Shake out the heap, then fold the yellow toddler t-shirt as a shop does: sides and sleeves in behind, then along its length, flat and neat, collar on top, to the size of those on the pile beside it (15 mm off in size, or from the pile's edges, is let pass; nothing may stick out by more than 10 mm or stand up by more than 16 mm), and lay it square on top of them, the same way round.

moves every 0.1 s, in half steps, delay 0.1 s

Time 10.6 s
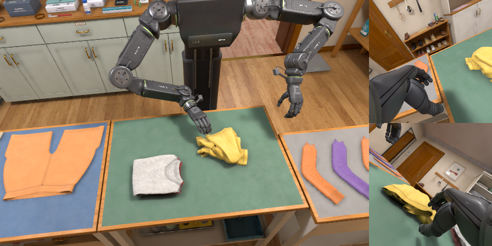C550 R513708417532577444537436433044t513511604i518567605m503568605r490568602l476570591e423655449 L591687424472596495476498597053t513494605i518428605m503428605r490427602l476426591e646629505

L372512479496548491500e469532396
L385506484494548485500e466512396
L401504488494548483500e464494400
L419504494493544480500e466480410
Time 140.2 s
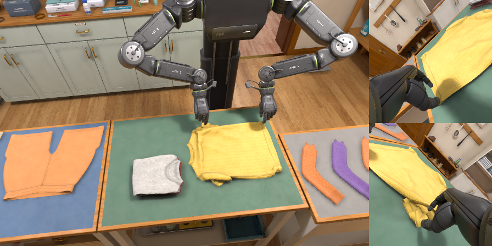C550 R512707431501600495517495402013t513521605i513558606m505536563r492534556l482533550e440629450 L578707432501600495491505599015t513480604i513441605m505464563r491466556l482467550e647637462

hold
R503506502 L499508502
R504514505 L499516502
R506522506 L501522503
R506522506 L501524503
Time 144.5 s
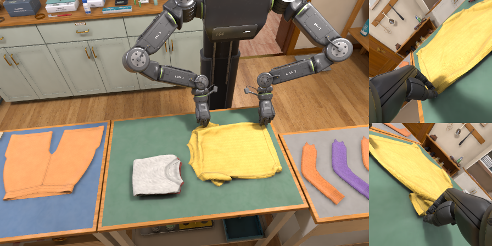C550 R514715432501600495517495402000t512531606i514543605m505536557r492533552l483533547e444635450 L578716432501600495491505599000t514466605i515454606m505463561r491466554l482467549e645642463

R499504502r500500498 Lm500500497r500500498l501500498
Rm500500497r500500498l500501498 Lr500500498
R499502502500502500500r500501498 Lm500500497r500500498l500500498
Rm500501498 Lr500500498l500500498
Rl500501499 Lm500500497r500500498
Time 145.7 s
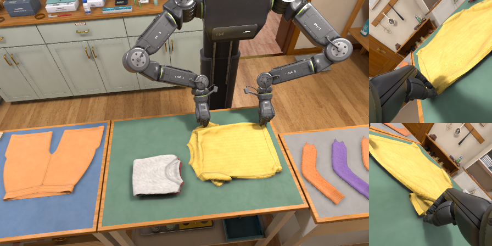C550 R513715432501600495516495401000t512531606i514543605m505538553r492536547l482535542e444635450 L578716432501600495491505599000t513465606i513454606m505462553r492464547l482465543e645642463

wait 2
R498494512502498501500 L502500501502498501500
R496484523504496500500 L502496501
R495474525506496501500 L502494501
R496468520506496501500 L501492498504500500500
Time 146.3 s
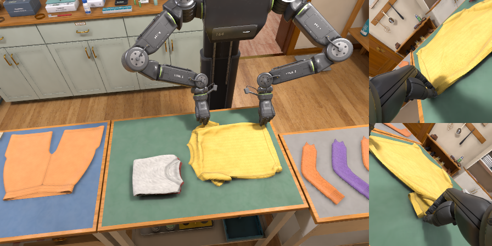C550 R513714434501600496518496402000t512531606i514543605m505538552r492536547l482535542e443635450 L578715432500600496490504599000t513465606i513454606m505462553r492464547l482465543e645642463

R498464512506496501500 L501490498
R498462508506498501500 L500488496506500501500
R498460503506498501500e490468497 L500486496506500501500
R499462502508498502500 L499486493506500501500
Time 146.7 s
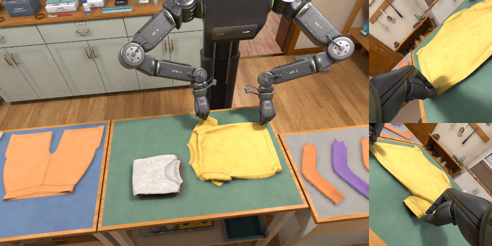C550 R512708436500600500519500402000t512531606i514543605m505538552r492536547l482535542e440631451 L578714431500600499490501599000t513465606i513454606m505462553r492464547l482465543e646640463

R499464497 L501488494507500499500
R500466496506500501500 L502488492509500500500
R501468489506502501500 L502488492
R503470483506504501500 L500488491506500501500
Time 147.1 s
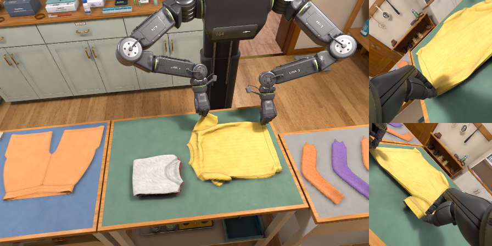C550 R512701435499600504520504402000t512531606i514543605m505538552r492536547l482535542e439626451 L578712430500600503490497599000t513465606i513454606m505462553r492464547l482465543e646638462

R503472474506504501500 L500490491506500501500
R503474470506504501500 L501490489508500502500
R503474463506502501500 L501492489509500500500
R503478463506502501500 L500492491
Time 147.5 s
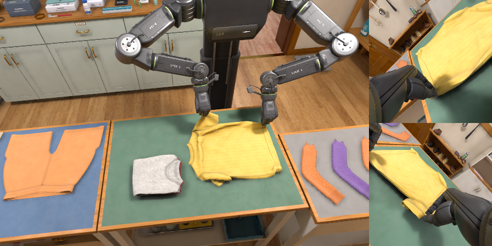C550 R513697431499600508518508402000t512531606i514543605m505538552r492536547l482535542e439622450 L579710428499600508490492599000t513465606i513454606m505462553r492464547l482465543e646636461

R504484472 L501494494504500500500
hold
hold
hold
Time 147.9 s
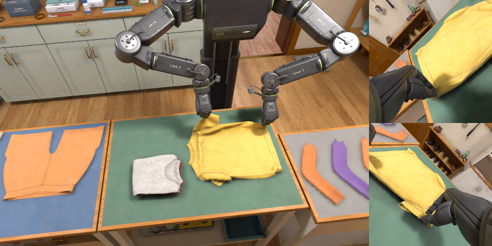C550 R513694426498599511517511402000t512531606i514543605m505538552r492536547l482535542e439620449 L579709427499599510490490599000t513465606i513454606m505462553r492464547l482465543e646635460

hold
hold
R499500502
L500500500
R499500502
hold
L501500503
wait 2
R502492488502502501500e505488491 L500496496502500501500
R504486472503502502500e508478486 L501492489504500500500
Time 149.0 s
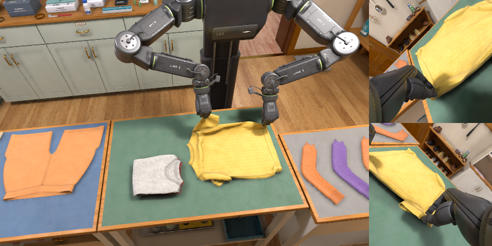C550 R513695426498599511517511402000t512531606i514543605m505538552r492536547l482535542e439620449 L579709427499599510490489599000t513465606i513454606m505462553r492464547l482465543e646635460

R504482461506502501500 L503490483506500501500
R505482459506502501500 L503492483507500499500
R503486458506502501500 L502494485507500499500
R505490459506502501500 L502494485507500499500
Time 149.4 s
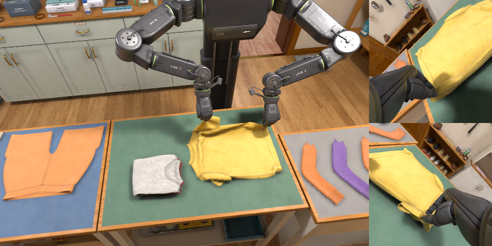C550 R514692419498599514515514402000t512531606i514543605m505538552r492536547l482535542e441616447 L579708424498599514490486598000t513465606i513454606m505462553r492464547l482465543e646633460

R502496460506502501500 L502496485506500501500
R505500459506502501500 L503498483508500502500
R505504459508502502500 L503500483508500502500e492488489
R505508457509502500500 L502500485509500500500
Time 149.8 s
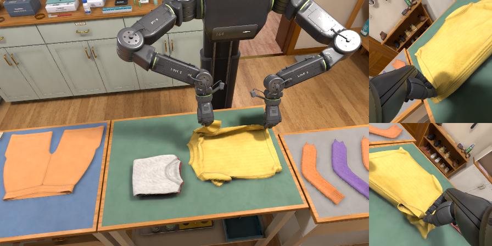C550 R514691412497598519514519403000t512531606i514543605m505538552r492536547l482535542e443615444 L579708421498598519490481598000t513465606i513454606m505462553r492464547l482465543e646632458

R503512458509502500500 L502502485509500500500
R503514458509502500500e528494479 L502502485509500500500
R504516461508502502500e531498478 L502504485509500500500
R505516462508502502500 L501504487509500500500
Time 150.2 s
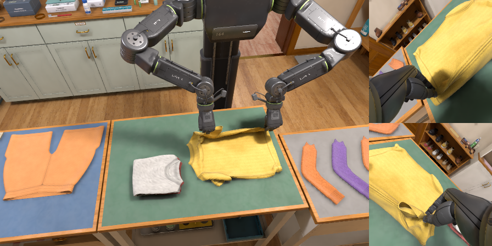C550 R515694405497597525513525404000t512531606i514542605m505538552r492536547l482535542e447614441 L580708418498597525490475596000t513465606i513454606m505462553r492464547l482465543e644630457

R503520465508502502500 L501504489511500501500
R502522467509502500500 L501504489511500501500
R501526469509504500500 L501506489511500501500
R503528470509504500500 L501508489509500500500
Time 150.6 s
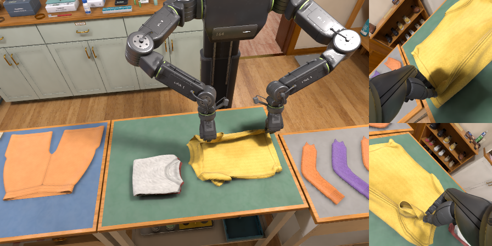C550 R516698398496595530512531406000t512531606i514542605m505538552r492536547l482535542e452615438 L580709416497595531490469595000t513465606i513454606m505462553r492464547l482465543e643630455

R502532471511504501500 L500508491509500500500
R503532474509504500500 L502508492509500500500
R503522483506502501500
R501510494 L500502500
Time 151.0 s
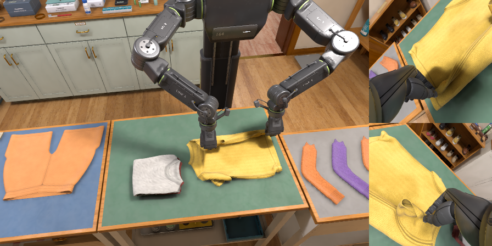C550 R516703393497593537509537407000t512531606i514542605m505538552r492536547l482535542e457619435 L580711414497593536490463593000t513465606i513454606m505462553r492464547l482465543e641630454

hold
hold
hold
hold
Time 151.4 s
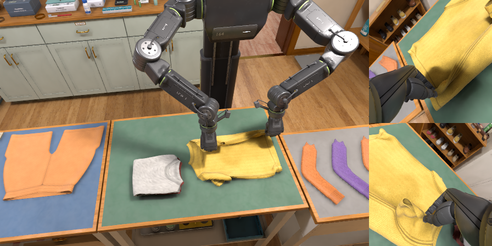C550 R516704393496593537509537408000t512531606i514542605m505538552r492536547l482535542e459619435 L580711414497593537490463592000t513465606i513454606m505462553r492464547l482465543e641630454

R499492513498500499500
R498484524 L501496503502502501500
R496478532496500500500 L500496504
R497478535 L499494506
R496480537496500500500e482484508
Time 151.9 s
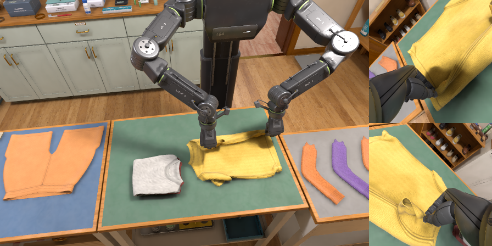C550 R516702395497593536509536407000t512531606i514542605m505538552r492536547l482535542e456618436 L580711414497593537491462592000t513465606i513454606m505462553r492464547l482465543e641630454

R497482537 L500494504
R497484542497500498500 L502496505
R496484544496500500500 L501496507
R496486544 L501496507
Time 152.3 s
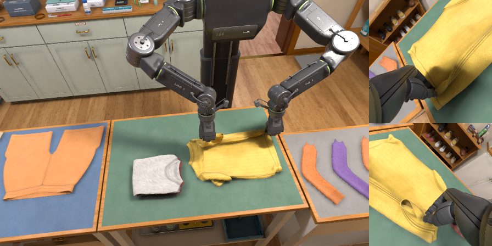C550 R515699401497594533509533406000t512531606i514542605m505538552r492536547l482535542e452616438 L580710415496593538491462592000t513465606i513454606m505462553r492464547l482465543e641630454

R496490539497500501500 L499496506
R498498524500500500500 L501498503502500501500
R501508507503500499500 L500500500
R502522492507500499500 L501504498504500500500
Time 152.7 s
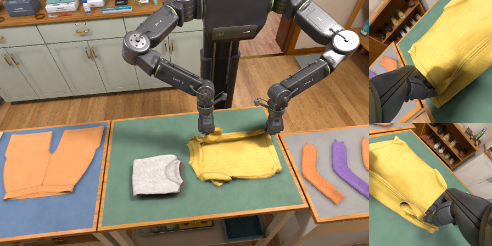C550 R514697408497595531509531405000t512531606i514542605m505538552r492536547l482535542e449615440 L580710416496593538492462592000t513465606i513454606m505462553r492464547l482465543e641630454

R504532481511500501500 L500506496504500500500
R502534476511500501500 L500506496504500500500
R502534476508500502500 L500506496
R502532476506500501500 L502506497503500499500
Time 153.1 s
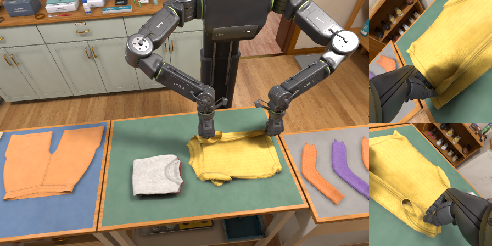C550 R515702405497593536509537407000t512531606i514542605m505538552r492536547l482535542e452618438 L580711415496591540492460591000t513465606i513454606m505462553r492464547l482465543e641630454

R504530477506500501500 L501506498
R502528476506500501500e528510486 L500506496502500501500
R503526479504500500500 L500504496502500501500
R502516485
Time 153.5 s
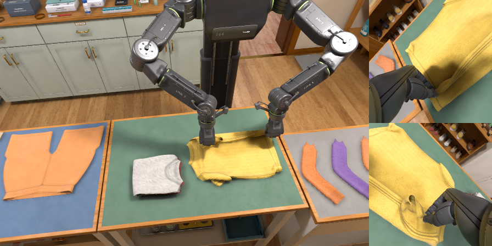C550 R515708401496591541509541409000t512531606i514542605m505538552r492536547l482535542e456621436 L580712414496591542492458590000t513465606i513454606m505462553r492464547l482465543e640631453

L502500501
R500500500500500500500
hold
hold
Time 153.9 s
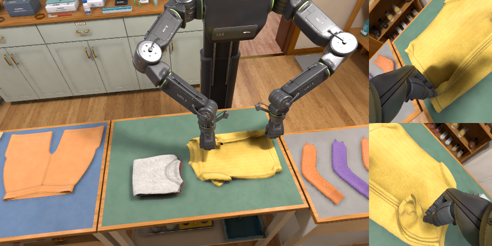C550 R515710399496591542509542410000t512531606i514542605m505538552r492536547l482535542e459622435 L580713413496591542492458590000t513465606i513454606m505462553r492464547l482465543e639631453

R496504500 L500502500
R494510499 L499504497
R489514499 L499504497
R488514500 L499504497
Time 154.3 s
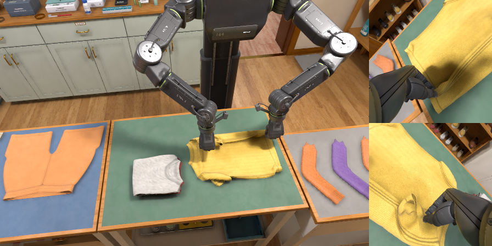C550 R515711399496591542509542410000t512531606i514542605m505538552r492536547l482535542e459622435 L580713413496591542492458590000t513465606i513454606m505462553r492464547l482465543e639631453

hold
R496504503
hold
hold
hold
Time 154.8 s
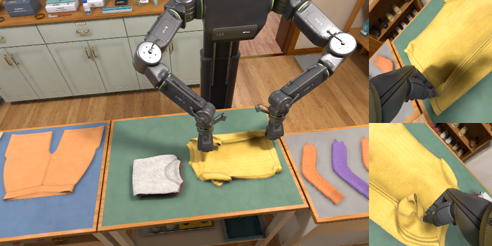C550 R513713398496591542509542410000t512531606i514542605m505538552r492536547l482535542e458623436 L580714412496591542492458590000t513465606i513454606m505462553r492464547l482465543e639632453

Rt503522491 Lt502478491i504522490
Rt502513495i502491496m500500503r500499502l500500501 Lt501488495i502513494m500501503r500501501l500500501
Rt501500498i500505499m500500506r500497504l501498505 Lt500503498i500499498m500500506r500501503l501502504
Rt500493499i498512500m500499508r500498507l501497506 Lt500511499i499492499m500501508r500502507
Rt500491500i498512500m500499507l501498505 Lt500513499i499491499l501502505
Rt500492500i498511500m500500502l500500503 Li499492500m500501503
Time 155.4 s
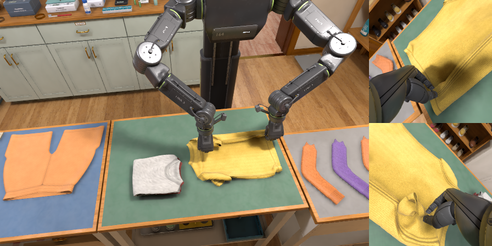C550 R513713398496591542509542410000t513530604i514547605m505537558r492534551l482533547e458623436 L580714412496591542492458590000t513468604i513452605m505463558r492466551l482466546e639632453

Rt500497500i499508500m500500502r500500502l500500501 Lt500504500m500500502r500500502l500500503
Rl500500501
Ri499503500 Lr500500501
Ri499501500 Lt500493499i501505499
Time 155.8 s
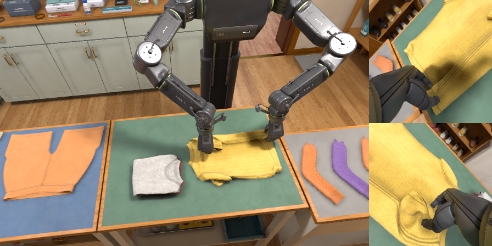C550 R513713398496591542509542410012t513523604i512559605m505537562r492534555l482533550e458623436 L580714412496591542492458590011t513477604i513444605m506464562r492466555l482467550e639632453

R499498502i499499500 L502496501t501486497i502512497m500500497r500500498l500500498
Ri500499500 Lt502482494i503516495
R499496502i500498500 Lt500506501i499495501m500500499r500500499l500500499
Ri500498500 L499498502i498490503m500500502r500500502l500500501
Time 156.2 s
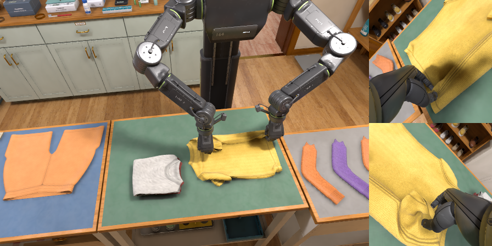C550 R513713398496591542509542410012t513523604i512558605m505537563r492534555l482533550e458623436 L580713412496591542492458590000t514467602i514454603m506464560r492466554l482467549e639632453

Ri500497500 Lt499512503i498490503r500500502
Lt499505501i499497501
Lt500501500
L501498503t500499500
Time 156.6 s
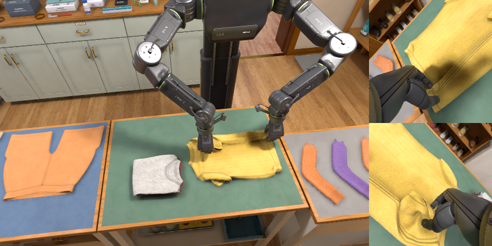C550 R513713398496591542509542410011t513523604i512555605m505536563r492534555l482533550e458623436 L580713412496591542492458590011t513477604i512444606m506464562r492466555l482467550e639632453

hold
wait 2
R504498493485502498500 L499498493488500498500e499492497
R508496482472502496500 L501496482472500496500
R508496473463500496500 L501496473463500497500
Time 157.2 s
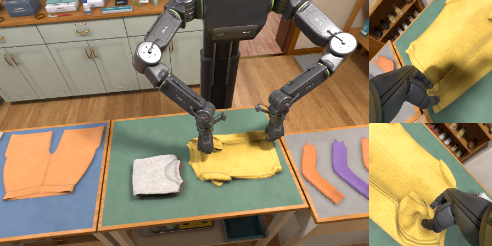C550 R514713397496592538508538408011t513523604i512555605m505536563r492534555l482533550e458623436 L580713411497592539491461592010t513477605i512444606m506464562r492466555l482467550e639631453

R509496468461500496500 L503496470458500497500
R509496464459500495500 L503496465461500496500
R510494462461500496500 L504494463461500496500
R508484461468500496500 L504482463469500499500
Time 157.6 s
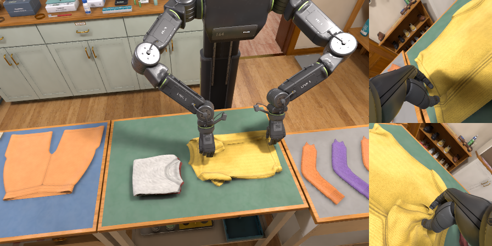C550 R515712390499599516509516402011t513523604i512555605m505536563r492534555l482533550e456625437 L581713405499599516491484598010t513477605i512444606m506464562r492466555l482467550e640632454

R505470462476500498500 L506470464476500498500
R503458465485498498500e500482496 L505458466485500498500
R502450467489498499500e501474494 L506450469489500499500
R501448469494496499500e502470492 L506446469493502501500
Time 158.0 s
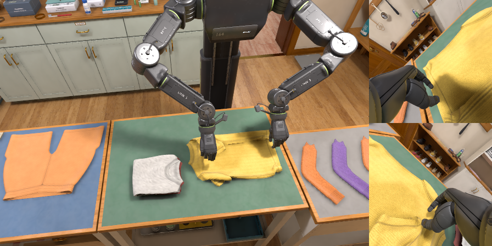C550 R516707383500600502510502401011t513523604i512555605m505536563r492534555l482533550e456625437 L582708398500600502491498600010t513477605i512444606m506464562r492466555l482467550e641632454

R503448470496496500500 L507448472496506500500
R503448470497494501500 L506448473e501462489
R503448470500494500500 L505448475500506500500e502464492
R503448470500494500500 L505446475500506500500e500462491
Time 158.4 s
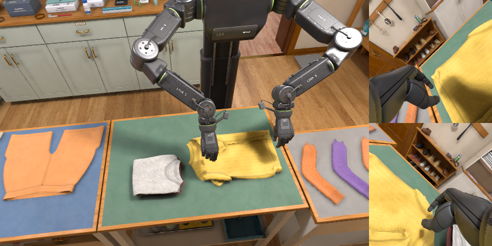C550 R517698377500600500513500401011t513523604i512555605m505536563r492534555l482533550e456620436 L583699392500600500493500600010t513477605i512444606m506464562r492466555l482467550e642627453

R505448471500494500500 L504446477500508500500e503468495
R504446472500492500500 L504444480500508500500
R505448475 L503448483500506500500
R502462485500496500500 L501462489
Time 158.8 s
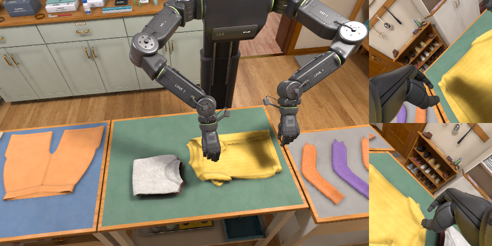C550 R518689372500600500517500401011t513523604i512555605m505536563r492534555l482533550e457615435 L584689388500600500498500600010t513477605i512444606m506464562r492466555l482467550e643621453

R501482494
R500494500
hold
hold
R504506481t500497500i500503500 L502514476t500504500i500496500
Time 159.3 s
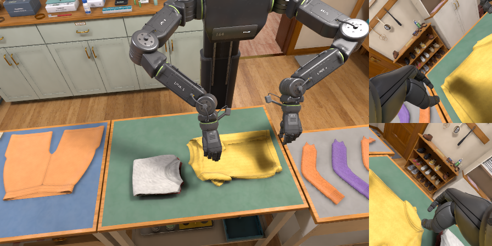C550 R518686370500600500518500402011t513523604i512555605m505536563r492534555l482533550e457612435 L584686387500600500499500600010t513477605i512444606m506464562r492466555l482467550e643618452

R509516459 L502528451500498500500
R513526443i500503500 L500540434500496500500
R514534442497498501500e558524478 L501544432
R512538445 L501546441499494502500
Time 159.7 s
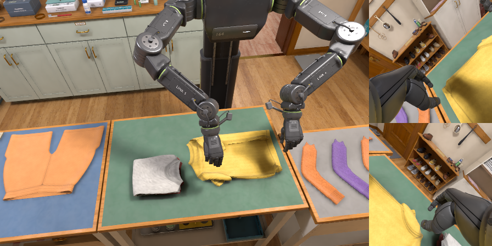C550 R519688364500600501518501402015t512520604i513558605m505537563r492534555l482533550e462614433 L584690380500600501498499600016t513480605i513441606m506463562r492466555l482467550e639621450

R512542450 L500546450497492501500
R512550454 L501548457497490501500
R513554457 L500550463498490499500
R508542470 L501536478
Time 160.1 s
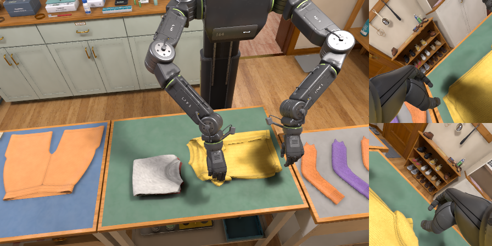C550 R521696355500600500519500402015t512520604i513559605m505537563r492534555l482533550e472620430 L584698370500600501494499600016t513481605i513440606m506463562r492466555l482467550e630626446

L500518491
hold
hold
hold
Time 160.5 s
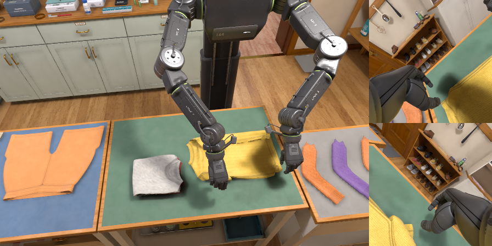C550 R522701350500600500519500402015t512520604i513559605m505537563r492534555l482533550e478625429 L584703367500600501491499600016t513481605i513440606m506463562r492466555l482467550e626629445

hold
hold
L499498502
Re505502498 L499496502e496498495
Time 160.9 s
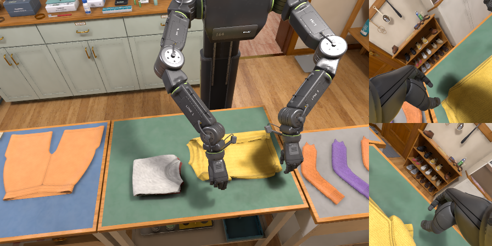C550 R522701350500600499519499402015t512520604i513559605m505537563r492534555l482533550e478625429 L584703367500600500491500600016t513481605i513440606m506463562r492466555l482467550e626629445

Re501504498 Le497500496
Re499510497 Le502506497
Re494514499 Le505514498
R501496503e492516498 Le508518498
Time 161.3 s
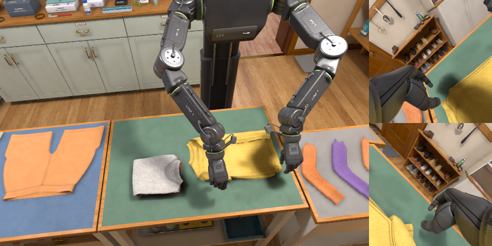C550 R522701350500600499519499402015t512520604i513559605m505537563r492534555l482533550e478625429 L584703367500600500491500600016t513481605i513440606m506463562r492466555l482467550e626629445

Re490518497 Le508520498
Re489520499 Le508522498
Re489524499 Le507524499
R500498504e491524500 Le507524499
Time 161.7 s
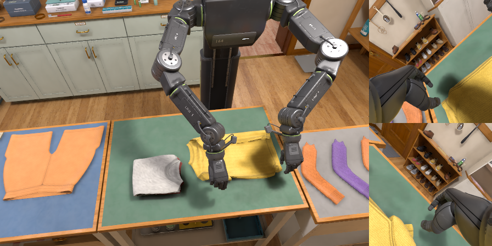C550 R522701350500600499519499402015t512520604i513559605m505537563r492534555l482533550e475628429 L584703366500600500491500600016t513481605i513440606m506463562r492466555l482467550e629632445

Re493524501 Le507524499
Re493524501 Le505524498
Re496526500 Le505526498
Re496526500 Le505524498
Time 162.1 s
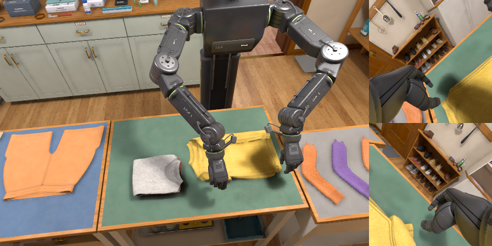C550 R522701350500600499519499402015t512520604i513559605m505537563r492534555l482533550e473631429 L584703367500600500491500600016t513481605i513440606m506463562r492466555l482467550e631636445

Re497524501 Le504524500
Re499522502 L501500503e501520498
R499500502 Le500516500
Re503514499 Le498512499
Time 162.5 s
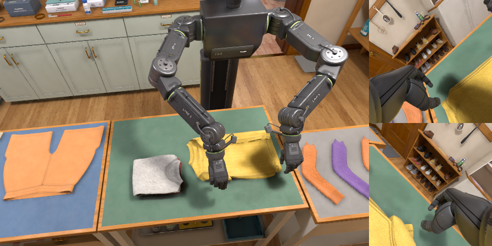C550 R522701350500600499519499402015t512520604i513559605m505537563r492534555l482533550e471635429 L584703366500600500491500600016t513481605i513440606m506463562r492466555l482467550e632640445

hold
hold
hold
R500514504489502499500 L498508508
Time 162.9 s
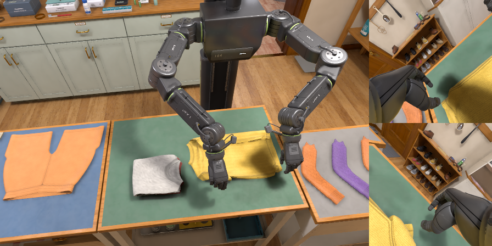C550 R522701350500600499519499402015t512520604i513559605m505537563r492534555l482533550e471636429 L584703367500600500491500600016t513481605i513440606m506463562r492466555l482467550e632641445

R501528507481506496500 L498516515
R501540510475506495500 L496524519
R500544509475506495500 L497526517500498500500
R501544507478502495500 L499528511
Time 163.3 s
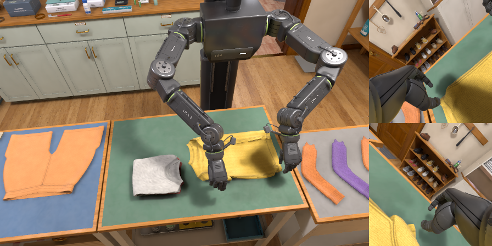C550 R522705351501600491516491402015t512520604i513559605m505537563r492534555l482533550e469638430 L584705368500600500491500600016t513481605i513440606m506463562r492466555l482467550e633643446

R499540506484502496500 L500528509
R499528506 L499520506
L500510504
hold
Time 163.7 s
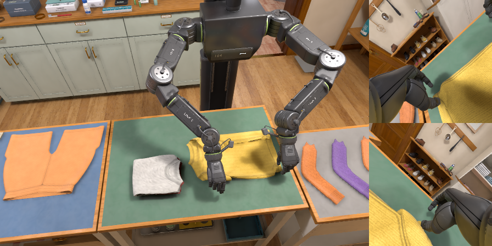C550 R522712351503598480514480403015t512520604i513559605m505537563r492534555l482533550e467644431 L584710370500600500490500599016t513481605i513440606m506463562r492466555l482467550e633645446

hold
hold
R499500502
R499504502
R502506501
